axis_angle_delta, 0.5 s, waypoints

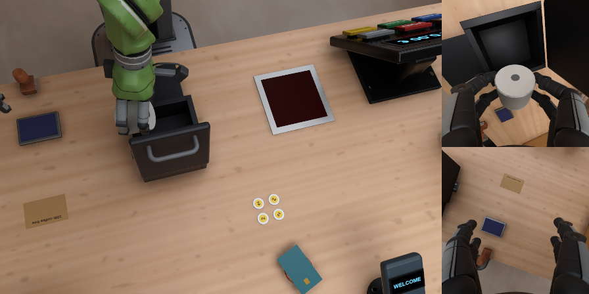R 623 -368 174, 30 11 -95, 37 -93 1, 126, tips 18 -74 147, 18 74 147, -18 74 147, -18 -74 147. L 661 -69 136, 22 -12 -97, 93 -28 24, 54, tips 19 35 146, 18 -36 146, -18 -36 146, -18 35 146. Camera 986 -45 827, -30 16 -94, 26 96 8

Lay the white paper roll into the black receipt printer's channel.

right position: 0.0 0.0 0.0
left position: 1.0 5.2 -0.6; rotation: -0.56 0.55 0.63 21.8; gripper: 4.0; thumb: 0.0 -1.7 -0.4; index: 0.0 2.6 -0.7; middle: 0.0 2.6 -0.7; ring: 0.0 -2.6 -0.7
